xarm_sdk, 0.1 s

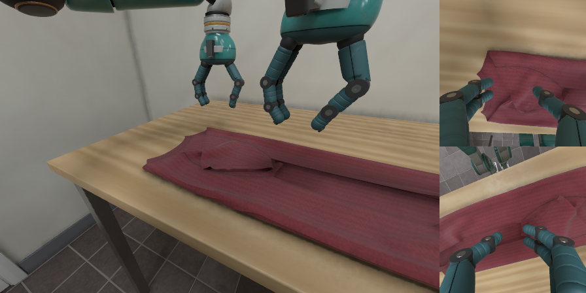R 433 31 149, 1 0 -100, 29 96 0, 34, tips 0 -26 146, 12 25 147, -12 25 147. L 573 231 124, -2 -1 -100, 1 -100 1, 65, tips 0 42 146, 12 -40 147, -12 -41 147. Base. Head 26 29. Camera 187 39 217, 79 38 -48, 43 -90 0
right.set_servo_cartesian([433.3, 31.2, 149.4, 180.0, 0.3, 163.1])
right.set_gripper_position(228)
right.move_thumb(0.0, -25.8, 145.8)
right.move_index(11.5, 25.1, 146.7)
right.move_middle(-11.5, 25.2, 146.9)
left.set_servo_cartesian([573.3, 231.5, 123.7, 179.4, 1.1, 0.5])
left.set_gripper_position(441)
left.move_thumb(0.0, 42.0, 145.5)
left.move_index(11.5, -40.4, 146.5)
left.move_middle(-11.5, -40.6, 146.6)
base.move(0.0, 0.0, 0.0)
head.move(25.8, 28.5)

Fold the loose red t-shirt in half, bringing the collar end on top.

right.set_servo_cartesian([433.5, 31.5, 149.3, 180.0, 0.3, 163.1])
right.set_gripper_position(229)
right.move_thumb(0.0, -25.9, 145.8)
right.move_index(11.5, 25.2, 146.6)
right.move_middle(-11.5, 24.8, 146.8)
left.set_servo_cartesian([573.5, 231.7, 123.4, 179.4, 1.1, 0.5])
left.set_gripper_position(442)
left.move_thumb(0.0, 42.4, 145.5)
left.move_index(11.5, -40.1, 146.5)
left.move_middle(-11.5, -40.4, 146.6)
base.move(13.2, 29.9, 0.1)
